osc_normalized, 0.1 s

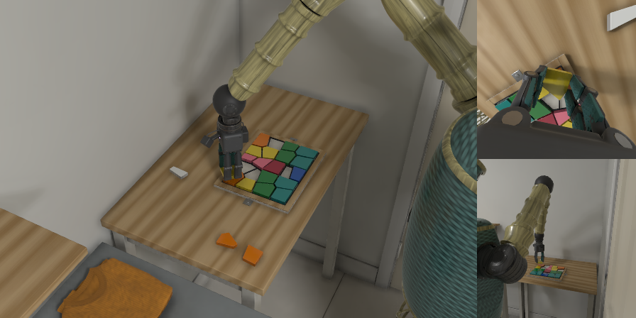R 722 -27 66, 0 0 -100, 74 -67 0, 45. Base. Camera 28 978 1173, 41 -63 -66, -84 -55 -1

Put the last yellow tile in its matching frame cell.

[0.000, -0.078, -0.011, 0.005, -0.002, -0.230, 0.22, 0.000, 0.000, 0.000]
